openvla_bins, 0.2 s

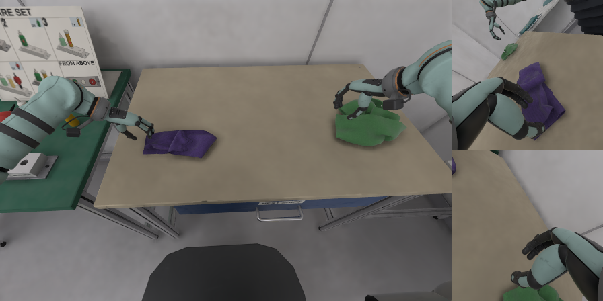R 325 -110 495, -1 55 83, -39 -77 51, 33, tips 12 17 104, 18 62 105, 4 62 106. L -266 -45 569, 13 54 83, -98 17 5, 37, tips 13 -15 104, 18 -64 105, 3 -64 105. Base. Head -3 49. Camera 631, 1 -56 -83

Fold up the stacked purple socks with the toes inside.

128 128 128 128 128 128 104 128 128 128 128 128 128 128 128 128 132 132 141 128 128 128 115 128 128 128 128 128 128 128 128 128 128 128 128 128 128
